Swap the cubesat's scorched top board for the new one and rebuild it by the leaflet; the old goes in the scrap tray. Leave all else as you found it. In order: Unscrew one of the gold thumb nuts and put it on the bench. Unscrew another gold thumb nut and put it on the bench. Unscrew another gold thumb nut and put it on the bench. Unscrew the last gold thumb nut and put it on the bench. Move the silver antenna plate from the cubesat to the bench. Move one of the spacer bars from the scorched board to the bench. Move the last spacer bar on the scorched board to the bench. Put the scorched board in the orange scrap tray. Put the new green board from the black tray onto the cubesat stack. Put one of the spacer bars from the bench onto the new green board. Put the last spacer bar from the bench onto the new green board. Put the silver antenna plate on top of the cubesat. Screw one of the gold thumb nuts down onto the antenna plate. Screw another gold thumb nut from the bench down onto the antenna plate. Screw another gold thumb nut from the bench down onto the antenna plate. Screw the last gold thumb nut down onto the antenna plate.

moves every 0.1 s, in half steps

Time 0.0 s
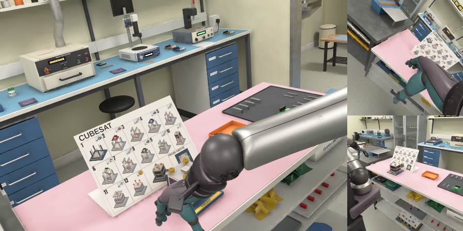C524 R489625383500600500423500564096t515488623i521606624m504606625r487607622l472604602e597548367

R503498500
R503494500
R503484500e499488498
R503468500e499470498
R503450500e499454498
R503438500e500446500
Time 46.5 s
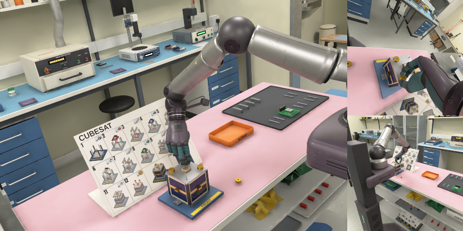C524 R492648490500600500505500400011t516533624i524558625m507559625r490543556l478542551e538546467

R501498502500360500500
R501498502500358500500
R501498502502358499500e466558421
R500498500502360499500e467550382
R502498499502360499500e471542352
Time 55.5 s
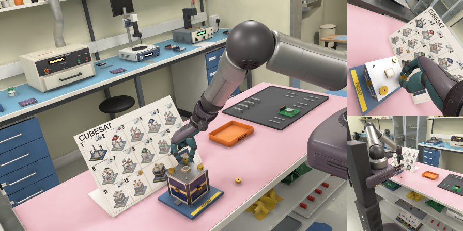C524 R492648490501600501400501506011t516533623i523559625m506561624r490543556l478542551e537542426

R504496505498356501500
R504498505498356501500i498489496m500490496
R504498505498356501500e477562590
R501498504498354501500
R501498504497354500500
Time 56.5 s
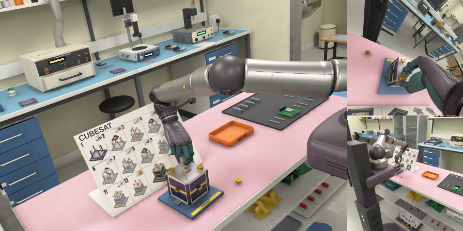C524 R492648491500600500549500413011t516533623i523559625m506561625r490543556l478542551e529566451

R499498498500354500500
R499498498500354500500t499521493
R500498497502354499500e497518390
R500498497502354499500e507518362
R502498496502354499500
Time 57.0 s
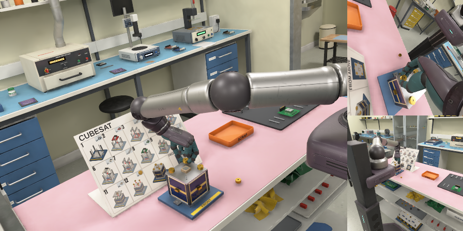C524 R491648491499600500600501501012t515533624i523558625m506561625r490543556l478542551e528571432

R502498496502376499500
R502496496502420499500
R503498498
R503498498502488499500
hold
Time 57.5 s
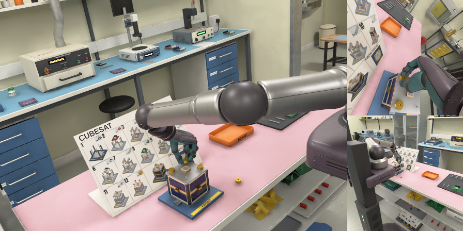C524 R491648491500600500584500554012t515533624i523558625m506561625r490543556l478542551e531570415

hold
R503498498500502500500t500518494i499491497m500492496
R503498498500504500500t500507498i500497499m500497499
R503498498501510502500t500499500i500501500m500501500
R503498498501516502500t500497500i499503500m500503500
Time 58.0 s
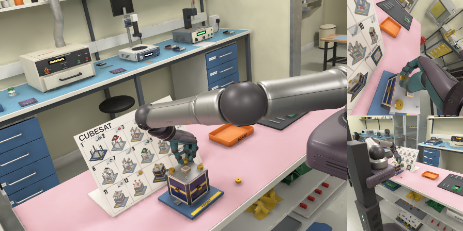C524 R491648491501600500585499553013t515532624i524559625m507561625r490543556l478542551e531570416

R503500498500530500500t499495500i499505500m500505500
R503500500498548501500t499494500i499508500m500507500r500498503l500499501
R501500502498582501500i500508499m500504500r500498506l500498505
R502500503500612500500t500498500i501504500r500499505l500499504
R502500503500632500500r500500503l501499506
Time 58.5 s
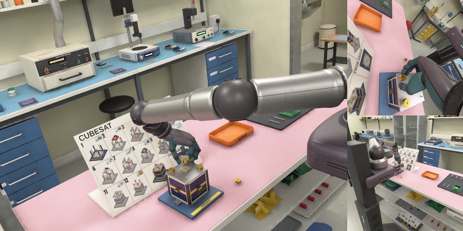C524 R491648490500600500599500511028t515525624i523569625m507568625r490541561l478540554e528572429

R505498504500640500500r500500502
R504496502498642501500i500499500r500500502l501499504e504476612
R504496502498644501500r500500502l500500502
R503496500498644501500r500500502l500500502
R504496499498644501500r500500502
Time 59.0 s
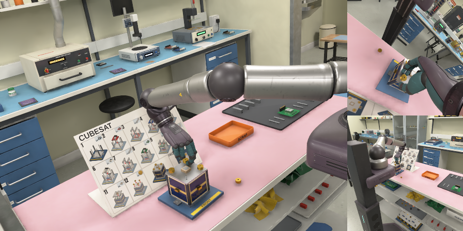C524 R491648491501600501559500420027t515526624i524568625m507568625r490541564l478539559e529568450

R504498499498644501500
R504498499498644501500r500499501
R504498499498642501500r500499501
R504498499500642503500
R504498499501642502500
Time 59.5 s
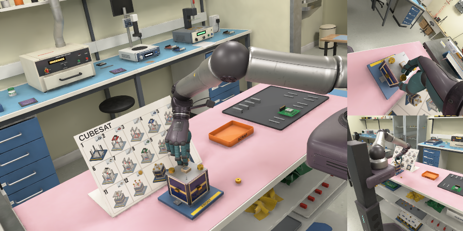C524 R491648491500600500458500409027t515526624i524568625m507568625r490540566l479539560e531554448

R504498499501642502500
R504498499500642500500
R506498498500642500500e525450404
R506498498502642499500
R506498498503638500500
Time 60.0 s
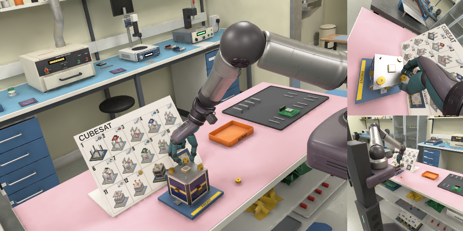C524 R492648490500600499400500492027t515526624i524568625m507568625r490540566l479539560e536542431

R504498499503618500500e531474412
R504498499503596500500
R503496500503578500500
R503498500502572499500
R503500500502566499500
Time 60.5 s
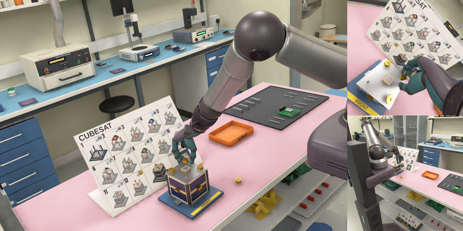C524 R492648490500600499421500561027t515526624i524568625m507568625r490540566l479539560e542535419

R500498500503560500500
R497494500503558500500e527434610
R497494500503562500500
R500494500502580499500
R503498498500604500500
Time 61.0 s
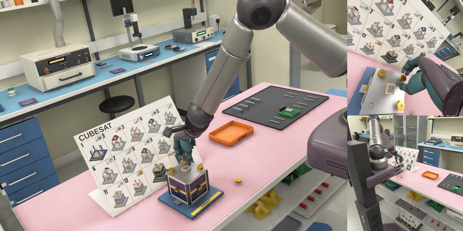C524 R491648491499600501459499591027t515526624i524568625m507568625r490540566l479539560e547524437

R505498496499626498500e473536538
R505500496499638498500
R504500499499642498500
R504502499499642498500
R503500498499642498500e454590552
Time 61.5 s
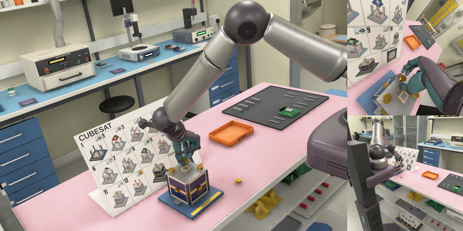C524 R491648491499600501554500584027t515526624i524568625m507568625r490540566l479539560e539535444

R502500499497642500500
R503500500497616500500
R504500502499572498500
hold
hold
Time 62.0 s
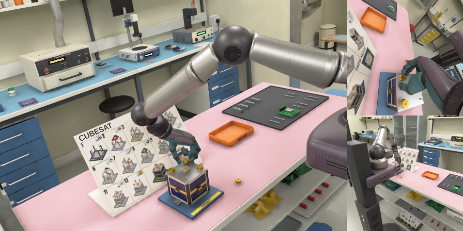C524 R491648490500600500596500527027t515526624i524568625m507568625r490540566l479539560e534547454

hold
hold
hold
hold
Rt500505500i500495500m500496500
R503498500500498500500
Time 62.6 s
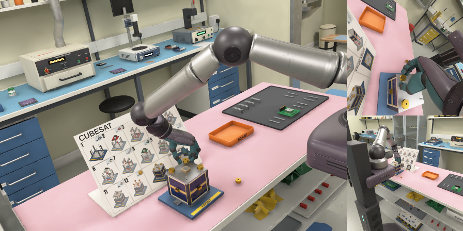C524 R491648490501600500597499526023t515528624i524566625m507566625r490540566l479539560e534548454

Rt500505500i500495500m500496500
Rt500504500i500495500m500495500
R503498500501496502500t500504500i500495500
R503498500501492502500t500499500i500495500m500495500
R503498500500484500500t501504499i499498499m500499499
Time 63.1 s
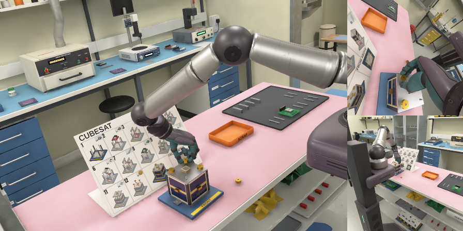C524 R491648490500600500596500529015t515530625i524560626m507561626r490540566l479539560e534547453

R502498499500472500500t502513496i499494498m499495498r500501498l500500498
R502500499500448500500t502522492i498491496m499492496r500500497l501500497
R503498498500424500500t501517494i499492497m499493497
R504498499500396500500t501516495i498492497m500492497r500500497l501501497
R504496499500374500500r500500497e539422456
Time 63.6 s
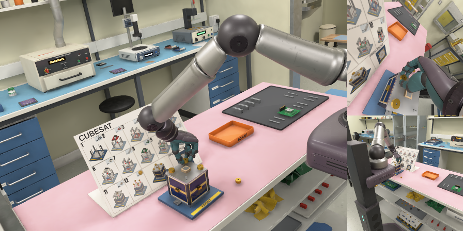C524 R491648490500600500576500565011t515533624i524559625m506560625r490540563l479539557e536540447

R504496499500358500500t501518494i498491497m500491497l500500498
R504496499500356500500t501521492i498490497m500491496r500500497l500500498
R506498498500376500500t502523491i498489496m500490495l500500498
R506498498500400500500i498490496r500501497l500501498
R504498499501418502500t501523491l500501498
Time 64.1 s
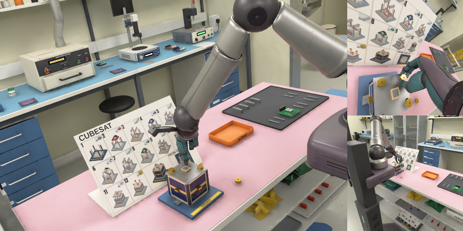C524 R491648490501600500490500599011t516533624i524559625m506559625r490540559l479540553e545526440

R504498499501426502500i498489496m500491496r500501498l500501498
R503498500500428503500
R504500502498428501500
R506500501498430501500t500522492r499501499l500501499
R506498501500434500500e470574383
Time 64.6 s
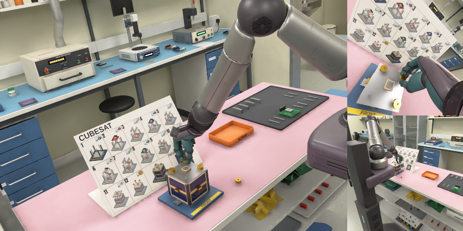C524 R492648490500600500435500576011t516534624i524560625m506560625r490542556l478542551e546526430

R504498499500420500500
R503498500500398500500
R502498503501374502500t500520492i497487495m499488494r500501500e458560531
R502498503500362503500
R502498503500356503500e461546602
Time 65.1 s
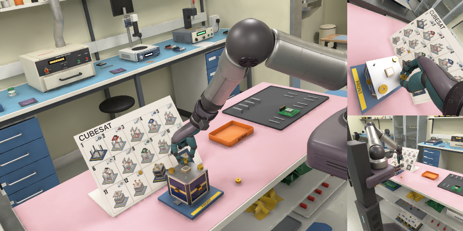C524 R492648490501600501400501503011t515535624i524560625m506561625r490543556l478542551e538540425

R502498503497352502500
R502498503498352501500
R501498502498352501500e474564595
R501498502498352501500
R501498502497352500500
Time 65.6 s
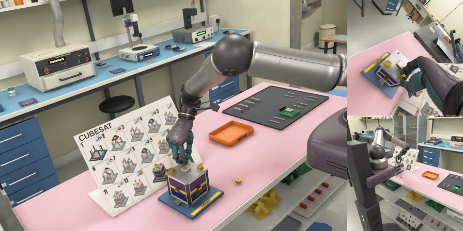C524 R492648491500600501452501412011t514534624i523559625m506560624r490543556l478542551e532551445

R501498502497352500500
R501498502497352500500
R501498502500354500500
R502498499500354500500
R502498499500354500500
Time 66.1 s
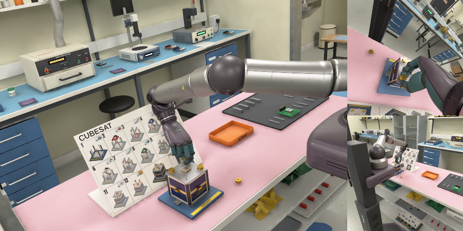C524 R491648491500600500557501418011t514534624i523559625m506560624r490543556l478542551e529565451

R502498499499352498500
R500498497499352498500
R502496496500352500500e496518385
R502494496500352500500
R503492498502352499500e522494343
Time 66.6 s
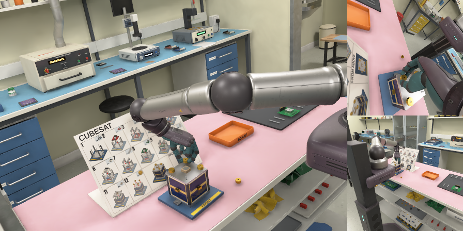C524 R491648490500600499599500513011t514534624i523559625m506560624r490543556l478542551e528570433

R503490498502378499500e528488367
R504490499502424499500
R504494499
hold
hold
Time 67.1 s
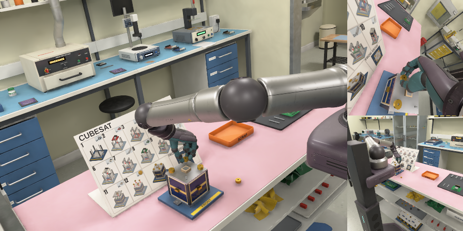C524 R491647490501600500584499555011t514534624i523559625m506560624r490543556l478542551e532568416

hold
R504486499
R504474499
R504462499
R506458501501504502500
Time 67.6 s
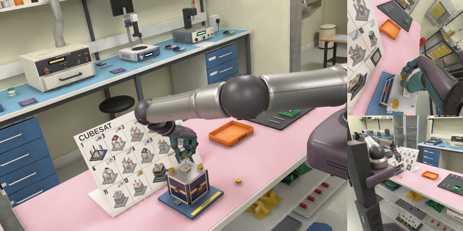C524 R492643490501600500584499554011t514534624i523559625m506560624r490543556l478542551e532566415

R524464505501518502500
R548474511500540500500
R587492520500572500500
R619506526500598500500
R637522530500616500500
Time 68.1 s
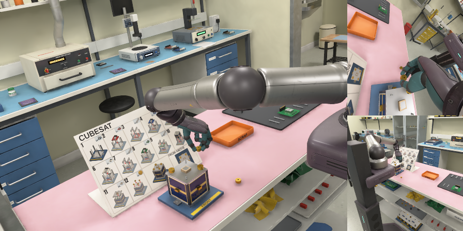C524 R506640494500600501599500513011t514534624i523559625m506560624r490543556l478542551e531563419

R637536530498622501500
R625562526498624501500
R612586523499624498500
R603602520499624498500e487546602
R597608520499624498500e493548608
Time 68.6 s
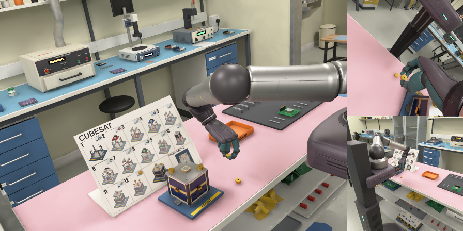C524 R531656499501600500570500429011t514534624i523559625m506560624r490543556l478542551e528566437

R589602518500624500500e500540607
R576588515501624502500e507528602
R554560509501624502500e510512587
R531532504501624502500e513492570
R513512500498618501500e514474555
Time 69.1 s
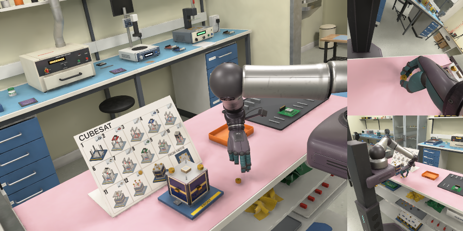C524 R544671502501600500485500401011t514534624i523559625m506560624r490543556l478542551e529572457

R506506501500606503500t503522492i498489496m500489496e512472539
R504512499498578501500
R504518499500550500500
R503524500500524500500
R502526499
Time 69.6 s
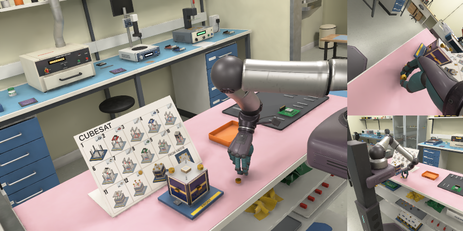C524 R544675502501600499442500419011t514534624i524559625m506561625r490543556l478542551e531569463

hold
hold
hold
R503502500t503516495i498491497m500491496
Rt501506499i499497499m500497499
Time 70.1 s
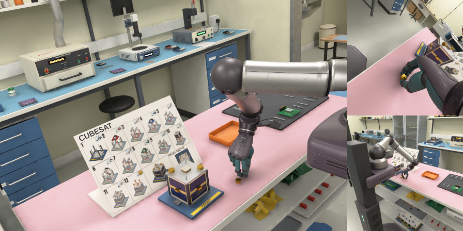C524 R544676502500600499441500419011t514534624i524559625m506560625r490543556l478542551e531570464

Rt500499500i500501500m500501500
R504500499t500497500i500503500m500504500
R503492500t500495500i500505500m500505500
R502480499500500500500t500492500i500508500m500507500r500499502l500498503
R496462495501508502500t501493500i500507500m500506500r500498506l500499503
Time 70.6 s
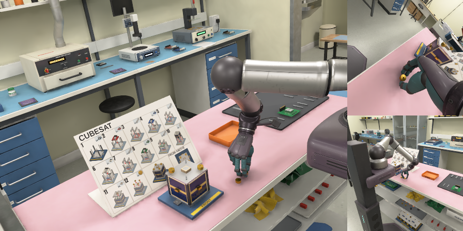C524 R544675502500600499441500419025t514527624i524566625m506567625r490542557l478541552e531569464

R488448494501522502500t501497500i500504500m500503500r500499505l501498506
R468426487500554500500r500499503l501499503e503424458
R448408481500584500500m500499500r500500502l501498503e510398433
R432392473500608500500r500500502l501499503e520376403
R424386469500620500500r500500502e535364374
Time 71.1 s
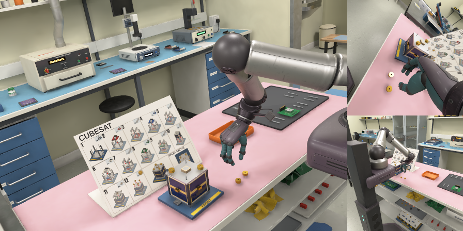C524 R534657498500600500409500459028t515525624i524569625m506568625r490541563l479539558e532552453

R419388468500624500500r500500502e552364349
R415398466501624502500r500500502l500500501e571378334
R404426462501622502500r500500502e576408338
R396456458501618502500e574436362
R400482460501604502500e559456408
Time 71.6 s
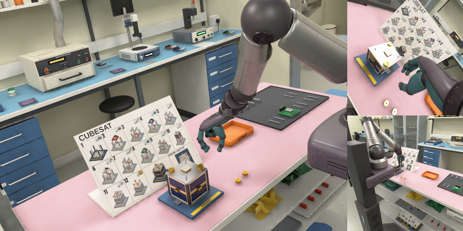C524 R514641490500600499411501546028t515525624i524569625m506568625r490541566l479539559e546528422

R412494466501586502500e544460465
R425500474502572499500e531454522
R428498477503564500500e524448579
R412494476505572504500e509464596
R399492468504586502500e483500578
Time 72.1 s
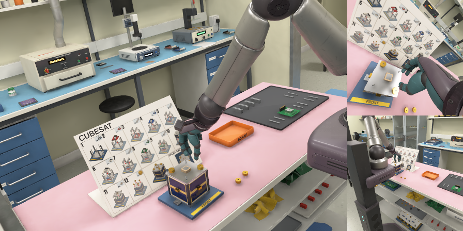C524 R498641485499600500444499583028t515525624i524569625m506568625r490541566l479539559e553518427

R400496463500602500500e454544542
R411502462498614497500e435574516
R436504468498622497500e429592508
R466502481499624498500e434596515
R490500493499624498500
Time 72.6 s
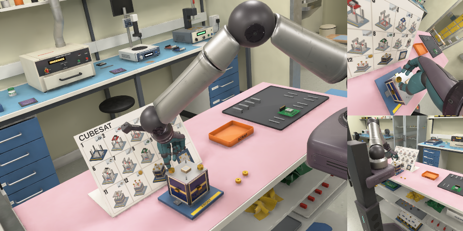C524 R479641478500600500533500594028t515525624i524569625m506568625r490541566l479539559e541532433

R502498499500624500500
R504498502499612498500
R504498502499590498500
R505498504499560498500
R506498505502532499500
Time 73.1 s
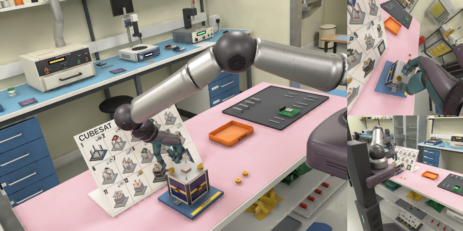C524 R479641478500600500586500552028t515525624i524569625m506568625r490541566l479539559e533548440

hold
R504498502
hold
hold
R504510502500524500500
R504522502500544500500
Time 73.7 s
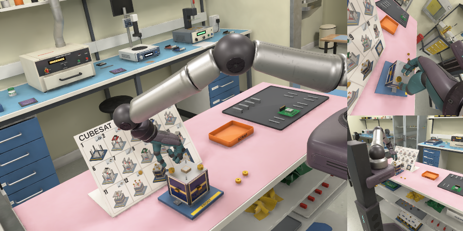C524 R479641478500600500589499547028t515525624i524569625m506568625r490541566l479539559e532550442

R502530503500548500500
R501530502498534501500
R503526500
R504520499
R504514499
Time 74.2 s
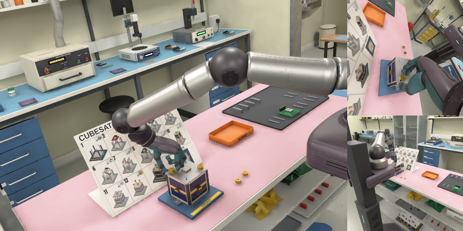C524 R479648479500600500597500525028t515525624i524569625m506568625r490541566l479539559e530559447

hold
hold
Rm500502501
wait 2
Rt500504500i500496500m500497501
hold
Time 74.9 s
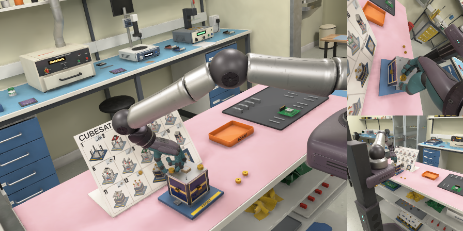C524 R479648479500600500597500525024t515527624i524567625m506565625r490541566l479539559e530560447

R504500499501498502500t500504500i500496500m500496500
Rt500504500i500495500m500495500
R503498500500496500500m500495500
R503498500500492500500t500503500i500495500m500495500
R503498500500484500500t500501500i500495500m500500499
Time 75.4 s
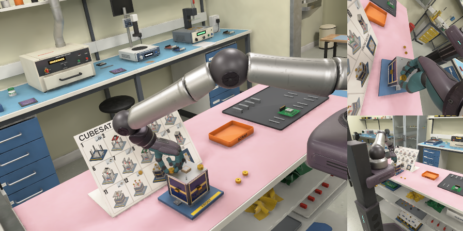C524 R479649479500600500596500528015t515531624i524561626m506560626r490541566l479539559e530559446

R502498499501472502500t500499500i500495500m500501499
R503498500500448500500t501508498i499497499m500495498r500500499
R503498498500424500500t502516495i498495497m500490496r500500497l501500498
R503498498500398500500t501515496i498494497m500491497
R504496499501378502500t501516495i499493497m500491496r500500497l501500497
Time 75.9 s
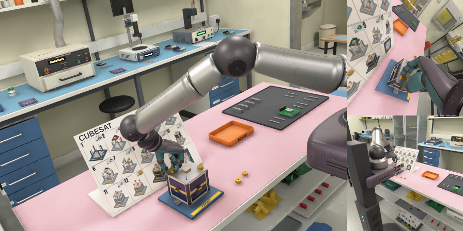C524 R479649479500600500571500571012t516533624i523559625m506560625r490541563l479539558e532550438

R504496499501364502500t500517494i499491497m499490496r500500497l501500497e544402449
R504496499501360502500t501520493m499489496
R504496499500358500500t501522491i498490496m499488495r500500497l500500498
R504496499500360500500i498491497m500489495l500500498
R504496499501360502500r500501497l500500498
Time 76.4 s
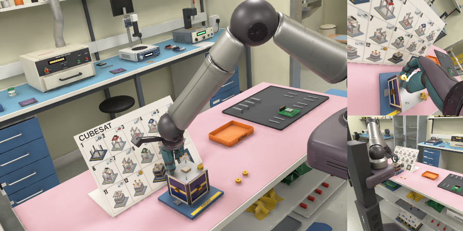C524 R479649479500600500475500597011t516533624i524558625m505558625r490540559l479539554e542531431

R504496502501360502500l500501498
R506496501501360502500
R506496501500360500500t500522492r500501498l500501499
R506496501498360501500e482524519
R504496502498360501500
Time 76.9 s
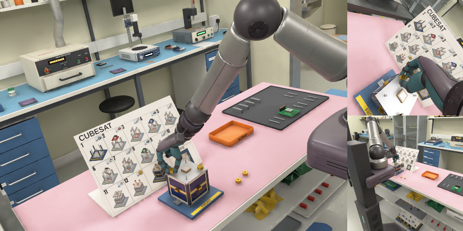C524 R479649478500600500404500526010t516533624i524559625m506559625r490542557l479540552e544528431

R504496502498360501500t499521492r499501499l500501499
R502496503498360501500e469544586
R502498503498358501500
R502498503498358501500
R502496503497360500500
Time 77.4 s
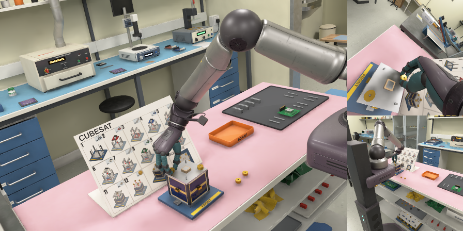C524 R479648479500600501430500429011t515533624i524558625m506559625r490543556l478541551e538537447

R501496504499360498500
R501498504499360498500
R502498503500360500500
R501498502500360500500
R501498502500360500500
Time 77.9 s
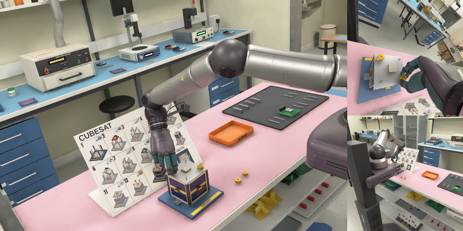C524 R479648479500600500527500404011t515533624i524558625m506559625r490543556l478541551e532556456

R501498502499360498500
R500498500499360498500
R502498499500360500500m500487494l500501500
R502498499500360500500
R503498498500360500500
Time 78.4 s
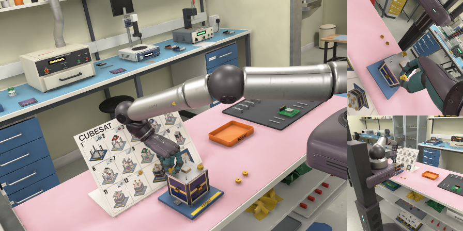C524 R479649479500600500597500474011t514533624i524558625m506560625r490543556l478542551e528571450

R503500498502360499500t501518494i498493498m500488495e500498353
R503498498502358499500t501520493i498492497m500487494e514498319
R503498498502366499500t501521492e527518312
R503496498500404500500t501522492e527522362
hold
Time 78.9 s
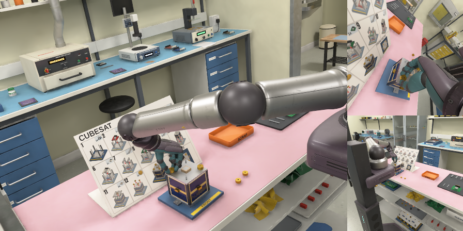C524 R479648479501600500580499561011t515533624i524559625m507559625r490543556l478542551e531571417

R503496500501484502500
hold
Rt500515495i499495498m498490495
hold
Re499492506
